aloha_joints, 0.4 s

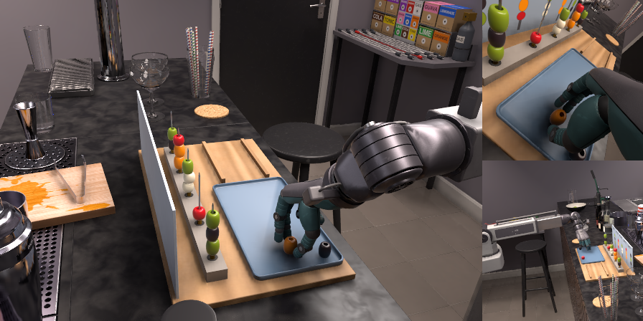R joints 7 91 149 -37 -84 94, 706 -187 36, 14 -2 -99, -10 -99 0, 28, tips 15 26 122, 24 69 123, 6 69 123, -9 31 79, -19 32 71. Torso joints 699. Base. Camera 1088 220 471, -50 -73 -47, -84 55 4
[0.115, 1.591, 0.149, -0.651, -1.466, 1.633, 0.30, 0.015, 0.026, 0.122, 0.024, 0.069, 0.123, 0.006, 0.069, 0.123, -0.009, 0.031, 0.079, -0.019, 0.032, 0.071, 0.699, 0.000, 0.000, 0.000]

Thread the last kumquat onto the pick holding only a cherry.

[0.116, 1.589, 0.149, -0.650, -1.464, 1.635, 0.22, 0.015, 0.031, 0.122, 0.024, 0.064, 0.123, 0.006, 0.065, 0.123, -0.009, 0.031, 0.078, -0.017, 0.032, 0.070, 0.699, 0.000, 0.000, 0.000]
